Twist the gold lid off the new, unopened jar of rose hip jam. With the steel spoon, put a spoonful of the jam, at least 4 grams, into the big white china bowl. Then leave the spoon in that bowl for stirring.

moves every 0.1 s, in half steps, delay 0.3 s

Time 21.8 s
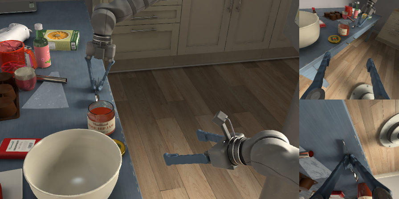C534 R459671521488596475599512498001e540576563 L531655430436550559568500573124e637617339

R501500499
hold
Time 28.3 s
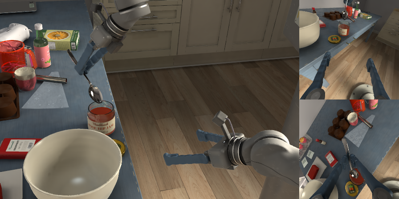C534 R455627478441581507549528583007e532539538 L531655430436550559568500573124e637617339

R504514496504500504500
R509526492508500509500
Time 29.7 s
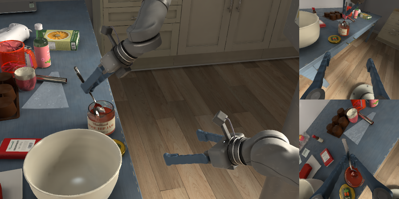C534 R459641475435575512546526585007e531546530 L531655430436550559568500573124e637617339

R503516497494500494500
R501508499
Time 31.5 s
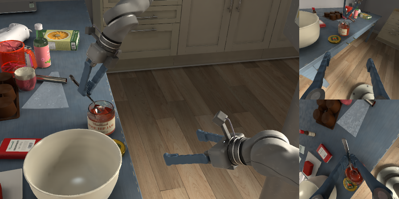C534 R456646477458590492554532577007e531554542 L531655430436550559568500573124e637617339

R493512507478500474500
R496510507477500473500
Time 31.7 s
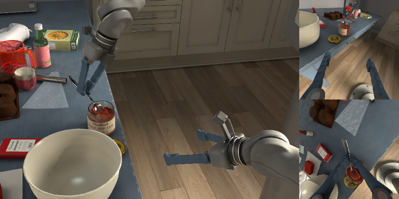C534 R456646477463592487556533576007e532556544 L531655430436550559568500573124e637617339

R496506504477500473500
R497498503475500474500
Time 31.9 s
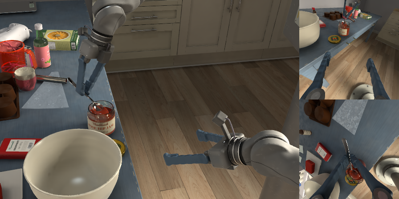C534 R455647478470593481559534574007e532559545 L531655430436550559568500573124e637617339

R499494501477500475500
R499494499481500480500
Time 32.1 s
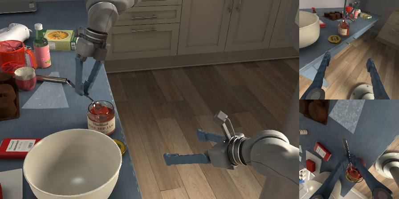C534 R454648479478594475562534571007e532563544 L531655430436550559568500573124e637617339

R500496497486500486500
hold
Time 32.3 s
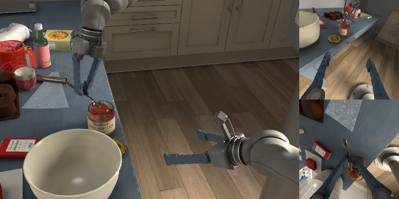C534 R454648479485594468564534569007e532566543 L531655430436550559568500573124e637617339

R500498500
hold
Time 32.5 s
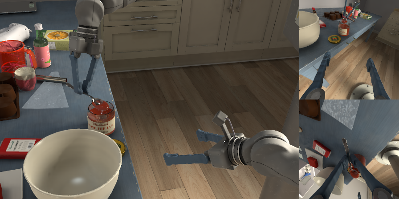C534 R454648479492592462567534567007e532568540 L531655430436550559568500573124e637617339

R500498500501500499500
hold
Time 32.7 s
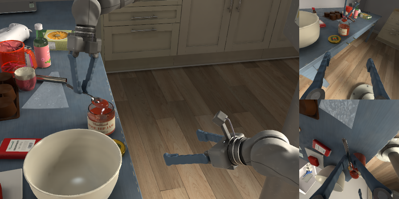C534 R454647479495591459568534565007e532569539 L531655430436550559568500573124e637617339

R500500500
hold
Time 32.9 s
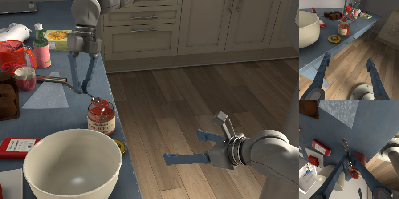C534 R454647479495591459568534565007e532569539 L531655430436550559568500573124e637617339

hold
hold
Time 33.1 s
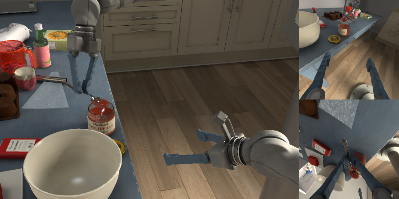C534 R454647479495591459568533566007e532569538 L531655430436550559568500573124e637617339

hold
hold
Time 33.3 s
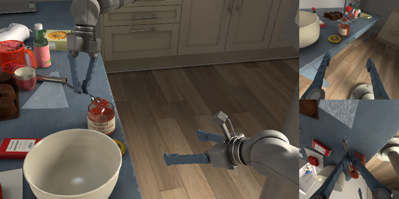C534 R454647479495591459568533566007e532569538 L531655430436550559568500573124e637617339

R500490497
R500476494
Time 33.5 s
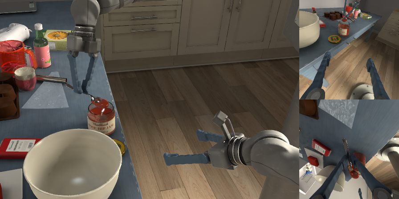C534 R454647479495591459568533566007e532569538 L531655430436550559568500573124e637617339

R497454486
R496440473499500501500
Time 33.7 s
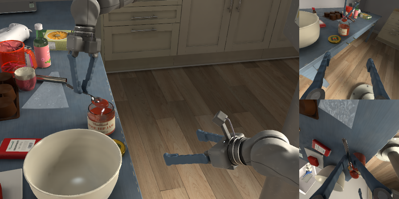C534 R454647479495591459568533566007e532569538 L531655430436550559568500573124e637617339

R494440448497500506500
R492452425497500511500
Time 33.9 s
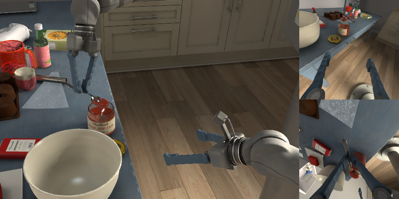C534 R454646478495591459568533566007e532568538 L531655430436550559568500573124e637617339

R489468402498500516500
R487478385497500520500
